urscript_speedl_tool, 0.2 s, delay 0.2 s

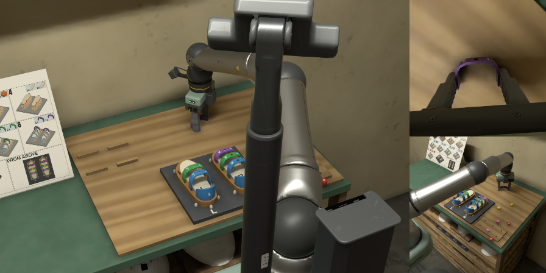R -19 1115 1542, 0 100 1, 40 -1 92, 58. Base. Camera 1141, 0 61 80, 100 1 0

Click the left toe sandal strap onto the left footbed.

speedl(in_tool([0.008, -0.037, -0.021, 0.00, 0.00, 0.46]), a=5)
rq_move(144)
set_base([0.000, 0.000, 0.00])
